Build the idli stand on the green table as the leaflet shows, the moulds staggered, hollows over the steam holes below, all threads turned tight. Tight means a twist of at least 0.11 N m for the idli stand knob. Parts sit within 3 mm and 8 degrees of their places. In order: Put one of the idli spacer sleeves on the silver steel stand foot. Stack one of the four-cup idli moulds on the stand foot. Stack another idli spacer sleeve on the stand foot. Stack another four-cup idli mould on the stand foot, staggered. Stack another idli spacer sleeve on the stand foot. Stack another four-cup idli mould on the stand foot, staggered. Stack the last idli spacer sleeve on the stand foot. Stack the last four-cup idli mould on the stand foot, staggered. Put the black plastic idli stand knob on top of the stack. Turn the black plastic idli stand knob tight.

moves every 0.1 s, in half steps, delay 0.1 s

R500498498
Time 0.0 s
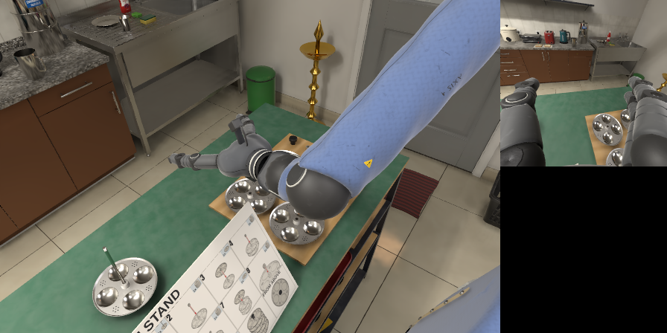C543 R474621405443530577580497560153t500408677i515590678m485590678e593523374

B499503501
B496512504
B491525507
B486536510
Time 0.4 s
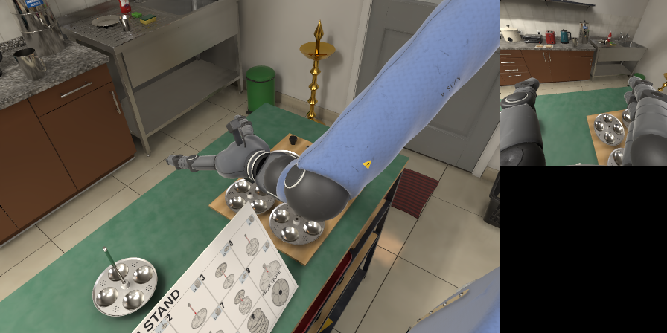C543 R471621402442530576579498561153t500408677i515590678m485590678e591523373

B483546514
B480554516
B478559518
B477561518
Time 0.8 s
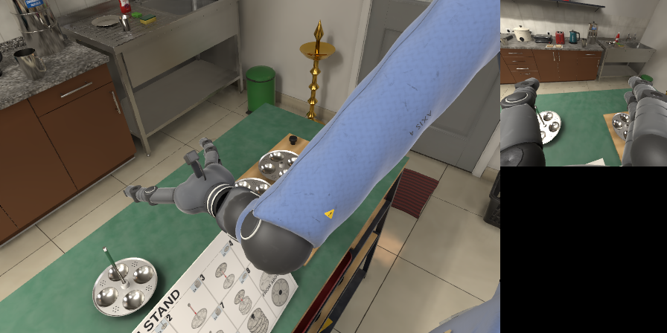C543 R452621379440530574577497564153t500408677i515590678m485590678e575523357

B477560518
B478557517
B481551515
B485542513
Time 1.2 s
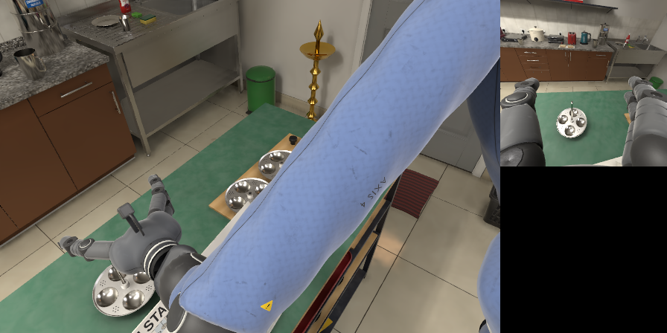C543 R431621351436530571573497568153t500408677i515590678m485590678e556523335

B489531509
B493518505
hold
hold
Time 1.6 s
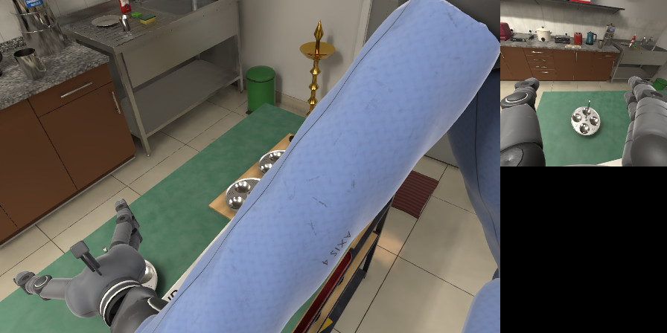C543 R422622338435530569572497569153t500408677i515590678m485590678e545523323

hold
hold
hold
hold
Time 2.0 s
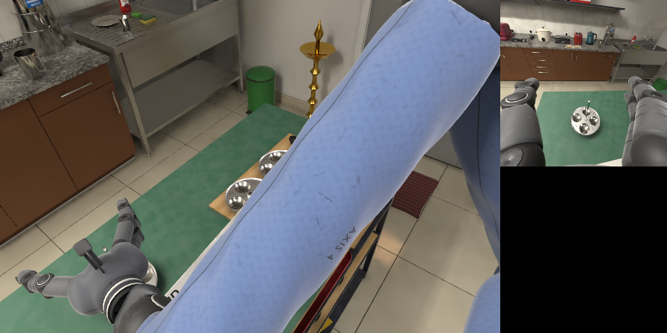C543 R422621338434530569572497569153t500408677i515590678m485590678e545523323

hold
hold
hold
hold
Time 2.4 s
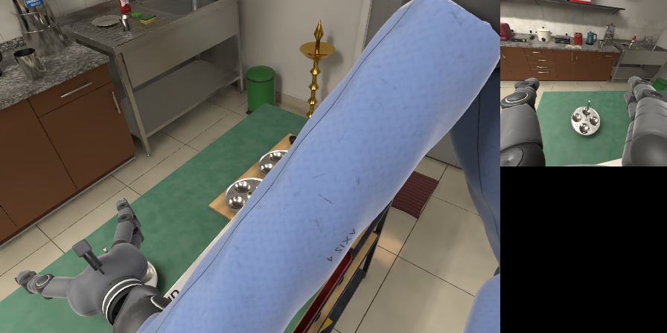C543 R423621338434530569572497569153t500408677i515590678m485590678e545523323

hold
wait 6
R518502499491502504500t500507500i500494500m500494500
R538506503480506508500t500512500i500488500m500488500
R561510510467510512500t500511500i500489500m500489500
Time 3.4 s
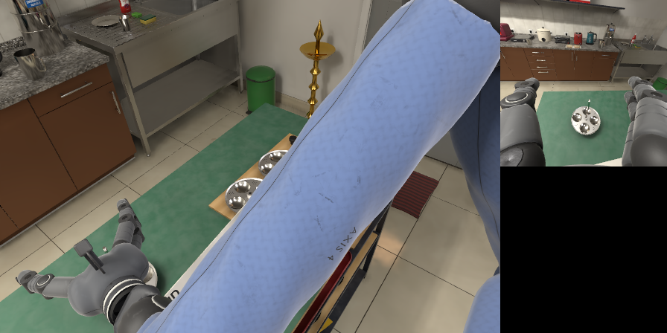C543 R424622338434531569572499569153t500410677i515589678m485589678e546523324

R579514513459514515500t500509499i500490499m500490499
R600518519448520517500t500507499i500490499m500490499e582492595
R614524522439526519500t500506500i500489500m500489500e599498608
R621528525435530518500t500506500i500495500m500495500e608506618
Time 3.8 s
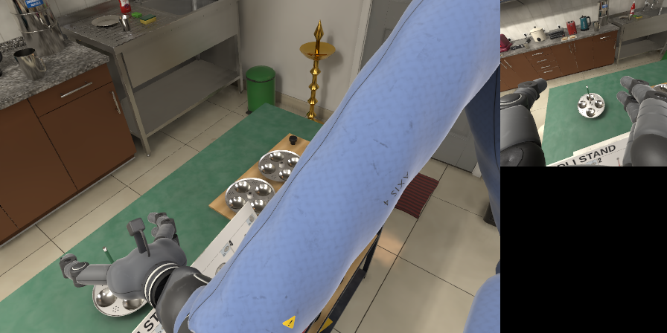C543 R439626341437543565577526558128t500424677i515573678m485573678e558521339

R621530527434534516500t500507500i500496500m500496500e612516619
R619530529436538514500t500499500i500497500m500497500e614524615
R619534529437542512500t500509502i500487501m500487501e615536611
R617536528439544509500t500502500i500499500m500499500e617542604
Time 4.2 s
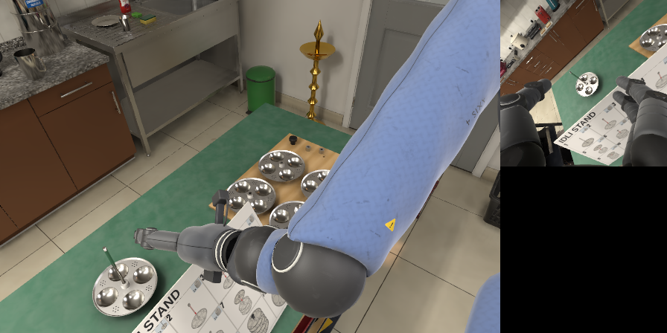C543 R465632347444563554581556519114t500430677i515567678m485567678e581523362

R612536530442546507500t500509500i500494500m500494500e618548598
R600534529448544504500t500499499i500505500m500505500e608550586
R587528527459538502500i500504500m500504500e594548571
R566522519467530500500e573542553
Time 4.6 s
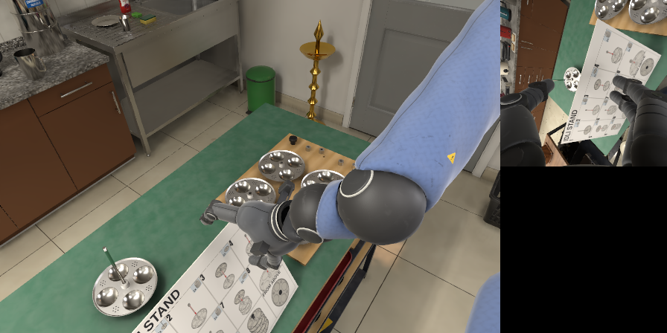C543 R489641353453578541574560470103t500436677i515561678m485561678e605532381

R548518513476524499500e556534539
R529510508484516499500e536524523
R516504503492508499500
R504500499
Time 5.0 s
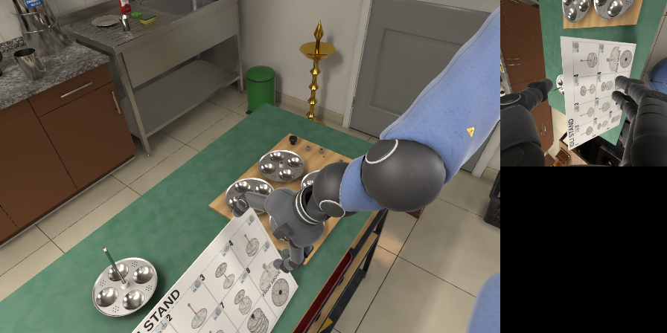C543 R500645357459585533566553447110t500433677i515565678m485565678e617538389

hold
hold
hold
hold
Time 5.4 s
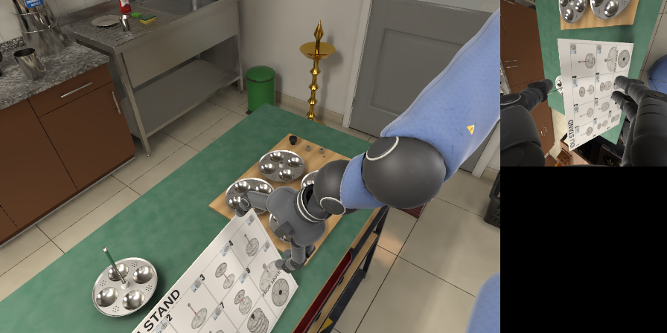C543 R501645357460586533566552446110t500433677i515565678m485565678e617539390

hold
hold
R499496494
hold
R499496494
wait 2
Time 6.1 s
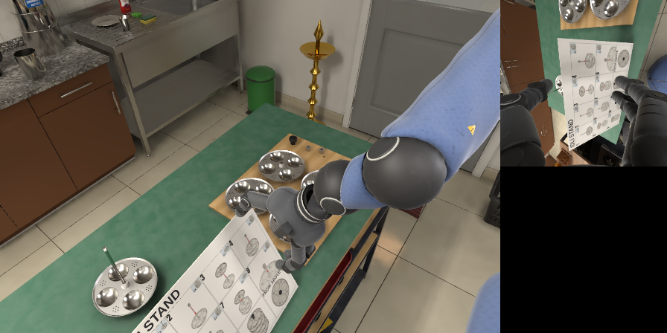C543 R501645356460586533566552446110t500433677i515565678m485565678e617539389

R508504514496506501500t500505500i500499500m500499500
R519508530493514503500t500513500i500490500m500490500
R529516550489522504500t500513500i500489500m500489500
R538520566487528506500i500489500m500489500e562548540
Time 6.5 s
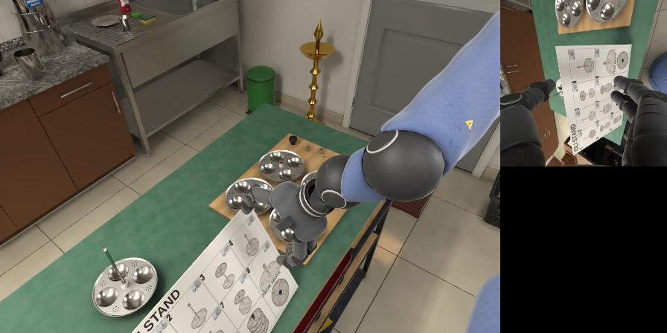C543 R503646361461586533562551440097t500441677i515560678m485560678e620541392

R547526584482534507500i500489500m500489500e581560546
R557528598480540508500t500502500i500489496m500489496e591574548
R559532605480544508500t500504499i500488491m500488491e593580548
R561534605482546509500t500508495i500488485m500488485e590582540
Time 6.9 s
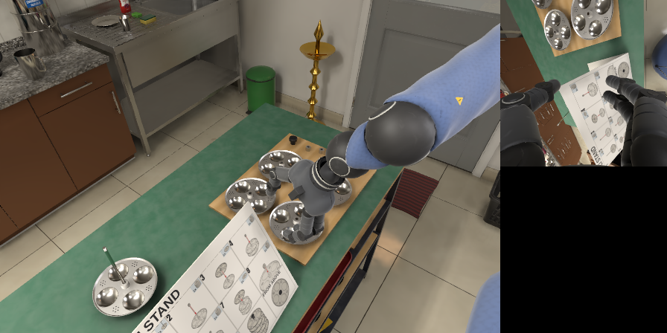C543 R514653380465589530541543420077t500447677i515546676m485546676e636553401

R560536603482546507500t500512489i500488485m500488485e587568523
R560536603482546507500t500512486i500489491m500489491e585550504
R558534603482546507500t500512487i500490496m500490496e579550503
R559534605484546507500t500509492i500494499m500494499e573562510
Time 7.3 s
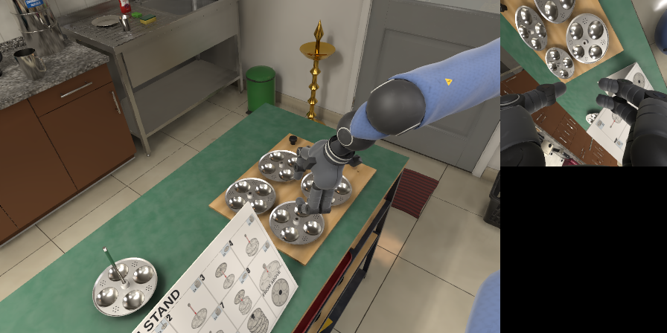C543 R527661403469591528509532406048t500461665i515531661m485531661e654567406

R559538607485546505500t500506496i500495499m500495499e564570516
R559540605485548505500t500505499e556568515
R558540603487548506500t500506500i500498500m500498500e551564512
R558540603487548506500t500502499i500496499m500496499e545560509
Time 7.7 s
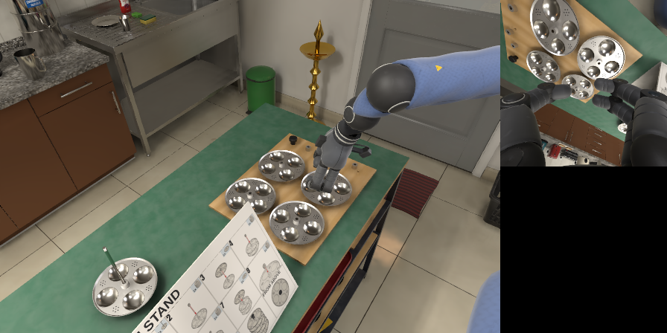C543 R539670426474593525476519405033t500470659i515525660m485525660e667580409

R558540603487548504500t500503500i500499500m500499500e537556509
R557542605489548504500t500502499i500498499m500498499e531552508
R556546602489548504500t500507497i500495498m500495498e527548507
R556548602489548504500t500501500i500501500m500501500e521542508
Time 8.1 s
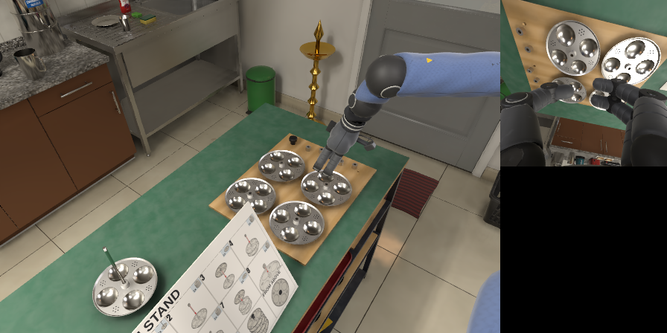C543 R552680448479595523444508417027t500474658i515523659m485523659e675591410

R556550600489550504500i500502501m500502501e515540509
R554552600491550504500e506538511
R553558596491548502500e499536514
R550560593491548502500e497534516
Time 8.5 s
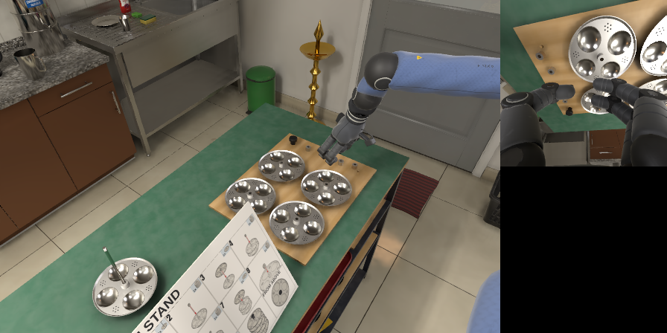C543 R564692469484597520419498441027t500475658i515524660m485524660e678599412

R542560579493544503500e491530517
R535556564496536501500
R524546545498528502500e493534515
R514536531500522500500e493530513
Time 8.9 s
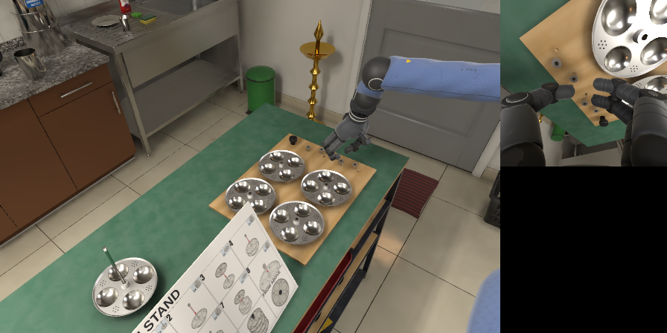C543 R573705485488598518406494468027t500474658i515524660m485524660e676605415

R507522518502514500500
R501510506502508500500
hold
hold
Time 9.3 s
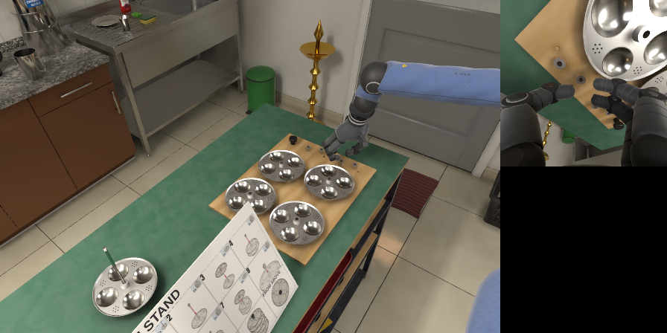C543 R575710489489598519403494477027t500474658i515524660m485524660e675609417

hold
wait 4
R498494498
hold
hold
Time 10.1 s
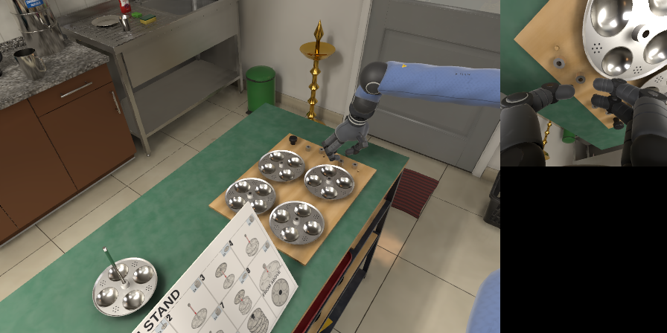C543 R575710489489598519403494477027t500474658i515524660m485524660e675609417

hold
R504510503
R509524508
R507534505
R502538500
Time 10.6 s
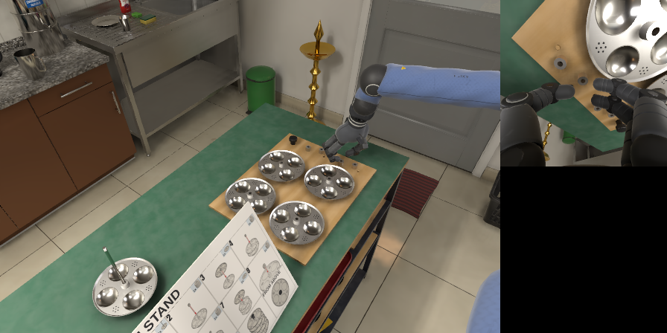C543 R576714490489598519403494477027t500474658i515524660m485524660e675610417

R500538498
R501534496
R499522496
Ri500503501
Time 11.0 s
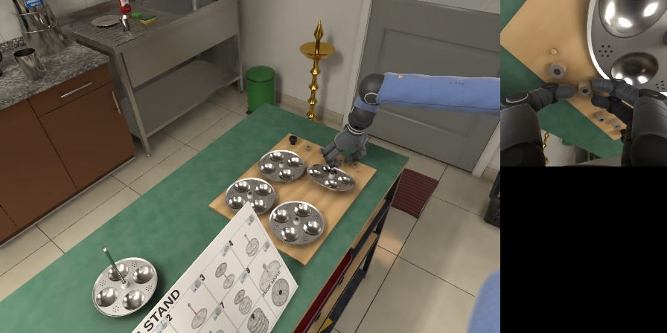C543 R576721491489598519403494477027t500474658i515523658m485524660e675614418

Ri500503503
Ri500504503
Rt500499501
hold
Rt500504501i500499503m500496500
R501498494t500505501i500497502m500495500
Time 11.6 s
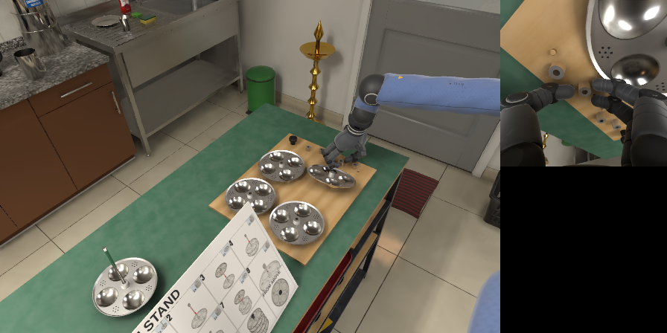C543 R576721491489598519403493477027t500474658i515522658m485524660e675614418

R501494494
Rt500504500i500496501m500495500
Rt500503500i500495500m500495500
Rt500503500m500495500
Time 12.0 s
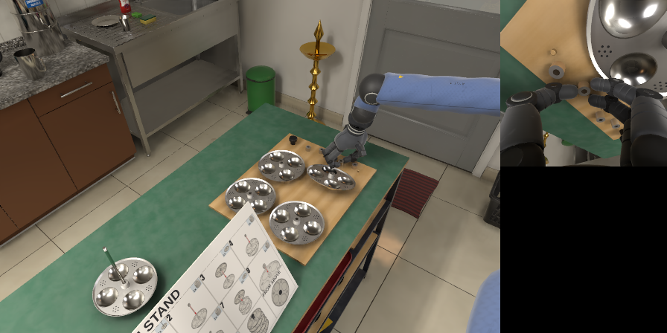C543 R576720490489598519403493477017t500480659i515519660m485518660e675614418

Rt500503500i500495500m500495500
Rt500504499i500495500m500495500
Rt500499499i500500501m500495500
Ri500501500m500495500
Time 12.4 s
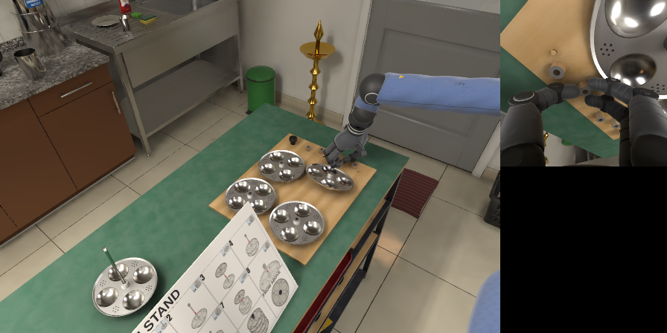C543 R576720490489598519403493477009t500483659i515516660m485512660e676614418

Rt500502499i500498499m500499499
Rt500507497i500495497m500498498
Rt500510495i500492496m500496496
R501496496t500509496i500491496m500495497e496494501
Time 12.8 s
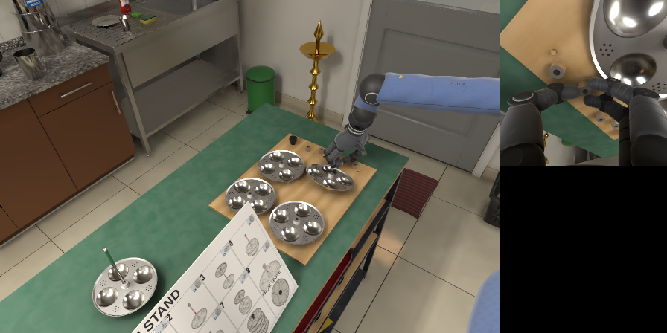C543 R576720490489598519403493477008t500483658i515516660m485511659e676614418

R501480496i500490496
R499458496
R490430490500498498500t500508496i500489494
R474414479500496498500i500488494m500497500e486466497
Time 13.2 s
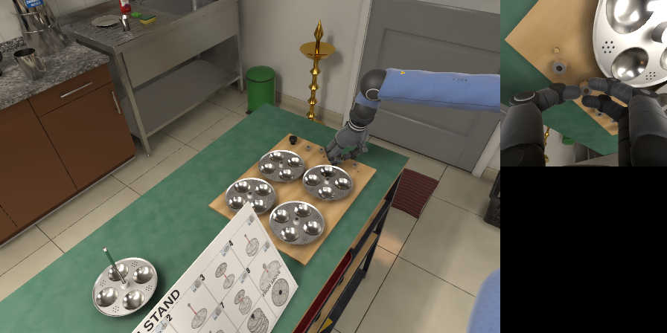C543 R576715490489598519403494477004t500485658i515516661m485507657e676612418

R448420462498490500500e473462503
R427442445498482500500e460464509
R414460439498480498500
R408468438498480498500t500507497m500500501
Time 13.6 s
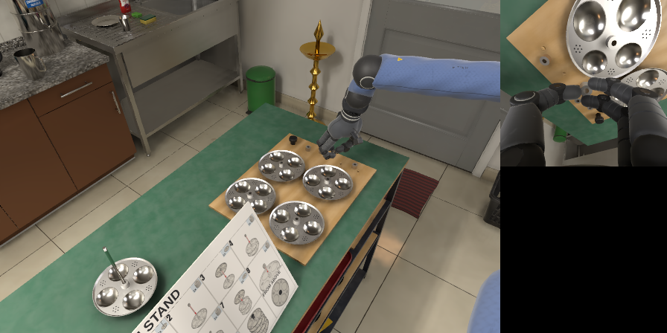C543 R564701482488598517406494468004t500485658i515516661m485507658e671604418

R406472435496480499500t500506497i500489494m500501501e444474516
R409474434496480501500e444474514
R411470434498480502500t500507497i500488493m500499500e445474512
R411470434498480500500t500507496e439476513
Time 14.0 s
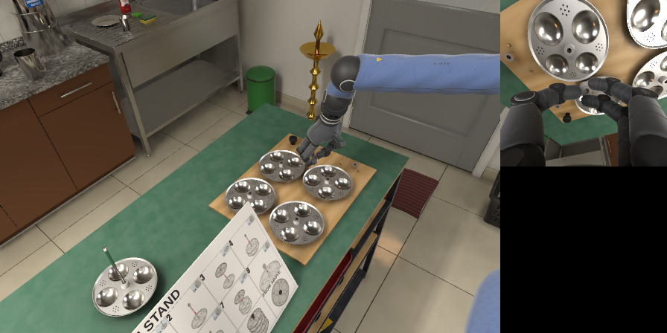C543 R545696469486598514411494455004t500485658i515516661m485507659e659598420

R408472436498480500500t500508496i500487492e435476512
R406472435496480501500t500505498i500489494m500501501e433478512
R408472436496480501500i500489493e433478510
R410472436498480502500t500506497i500488493e432474505
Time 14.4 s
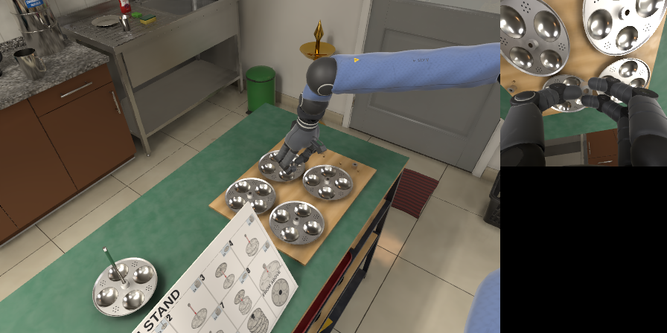C543 R525690455485598510419493442004t500485658i515516661m485507659e645591423

R411472434498480500500
R409470434498480500500t500505498
R408472436498482502500
R408474436498482502500i500489493e423482500
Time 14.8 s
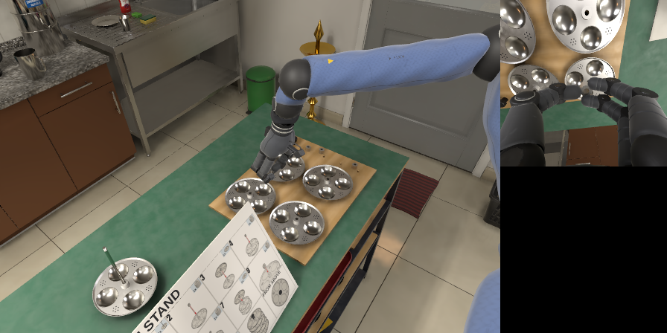C543 R506685442484598507428493431004t500485658i515516661m485507659e629585423

R410474436496480501500m500501501e420478495
R409472434496480499500e418478493
R409472434498480500500e418482491
R409472434498480502500e417484488
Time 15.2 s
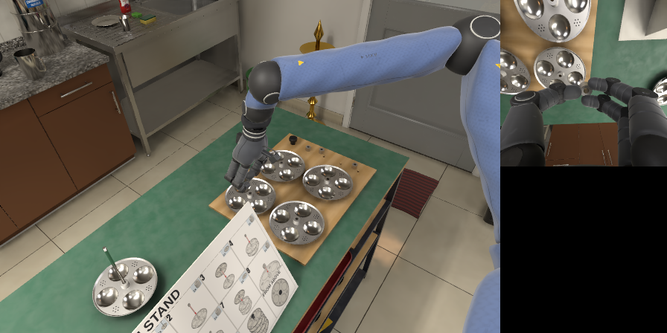C543 R487680429484599502438492422004t500485658i515516661m485507659e611579422

R408472436498480502500
R410472436498480502500i500488492
R409472434498480500500
R409472434498480500500e411484475
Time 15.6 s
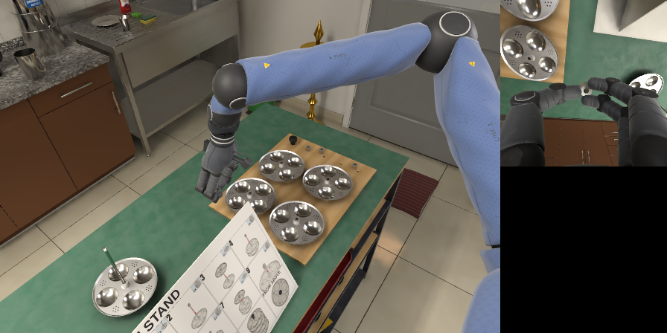C543 R468675416484599498450490414004t500485658i515516661m485507659e593575418

R408472436498482502500m500502501e412482469
R410472436498482502500m500501501
R409472434498480502500m500502501
R409474434498480500500
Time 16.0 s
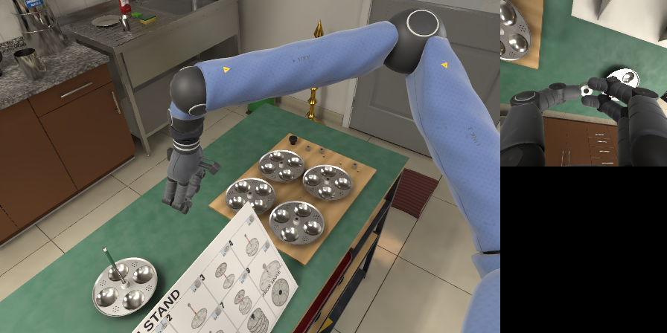C543 R449669402484599495462489408004t500485658i515516661m485507659e574571412

R409474434498480500500e409490454
R409474434498480502500e410490450
R408474436500480502500e410494446
R406478435500482502500e407500444
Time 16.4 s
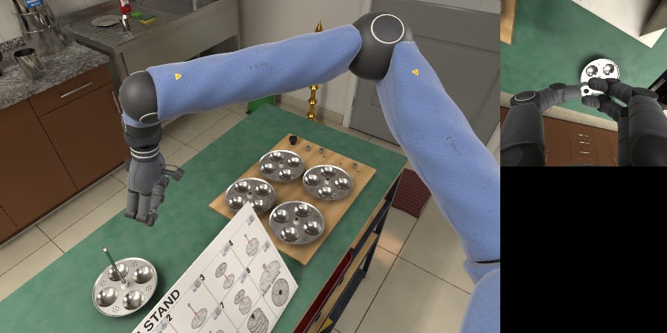C543 R429664389486599491476487404004t500485658i515516661m485508659e555568401

R407484433e407504442
R411490434500496502500m500502502e411510444
R425496445i500487491m500501501e426512451
R443498459t500507497i500486491m500500501
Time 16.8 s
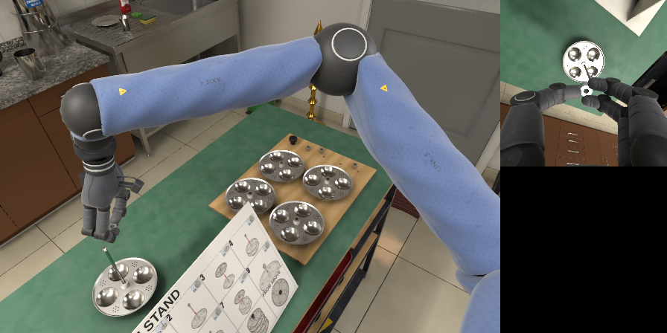C543 R410661376486599489483487402004t500485658i515516661m485508659e536568389

R468496476t500508496i500486490
R488496488t500505498i500488492m500502502
hold
hold
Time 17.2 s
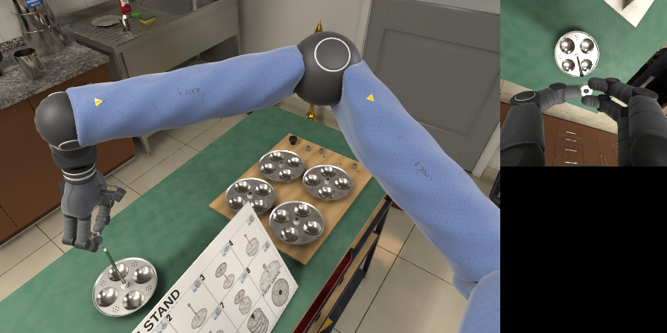C543 R404661372486598489483487402004t500485658i515516661m485507659e529569383

hold
hold
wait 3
R502500498
hold
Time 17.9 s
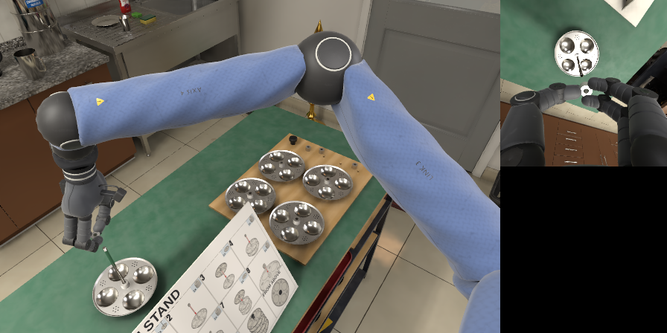C543 R404661372486598489483487402004t500485658i515516661m485508659e529569383

hold
R501498496
hold
R501500496500500498500
R503514496499500494500
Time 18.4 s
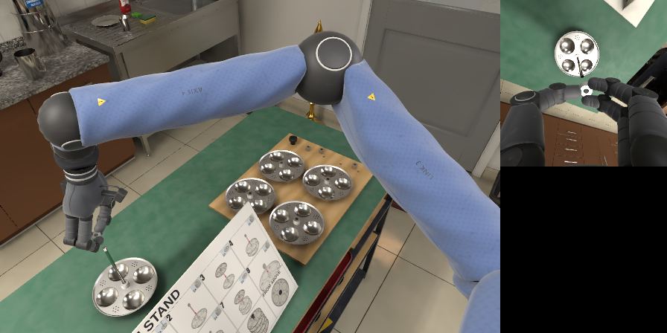C543 R405662372486598489483487402004t500485658i515516661m485508659e529569384

R505530497500500492500
R505536497500500490500
R504532499500500492500
R502522498499500494500
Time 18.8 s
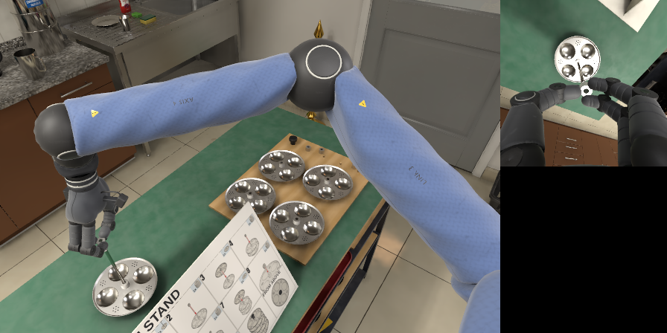C543 R406668372492599489482487402004t500485658i515516661m485508659e526571382

R500512498
R496504497
R496502497
R496502497
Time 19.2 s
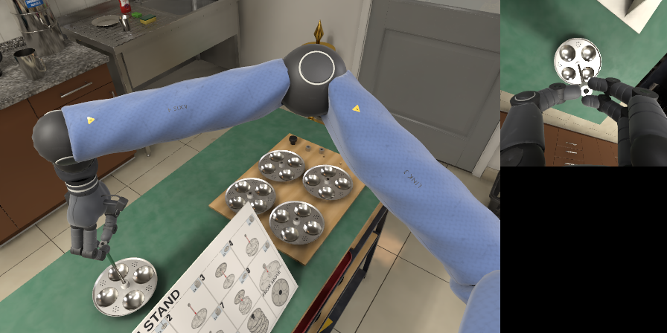C543 R406671372494599488482487402004t500485658i515516661m485508660e523573381

R496502497
R498504498
R500506498
R502504498i500487491m500501501
